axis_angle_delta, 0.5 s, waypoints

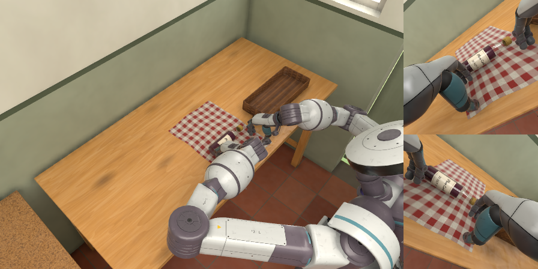R 659 -133 39, 1 0 -100, 100 0 1, 53, tips 22 22 153, 29 95 155, 6 96 154. L 656 78 40, 2 0 -100, -100 0 -2, 63, tips 22 -17 153, 30 -100 155, 6 -100 155. Base. Camera 159 773 1246, 45 -46 -77, -72 -70 0

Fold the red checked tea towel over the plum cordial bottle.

right position: -0.1 0.0 -2.1; rotation: 0.62 -0.79 -0.01 0.1; gripper: 5.8; thumb: 0.0 -0.3 0.0; index: 0.0 0.2 0.0; middle: 0.0 0.1 0.1
left position: 0.0 0.0 -2.1; rotation: -0.41 -0.89 -0.18 0.1; gripper: 6.1; thumb: 0.0 -0.1 0.0; index: 0.0 0.1 0.0; middle: 0.0 0.2 0.0
base: 0.0 0.0 0.0
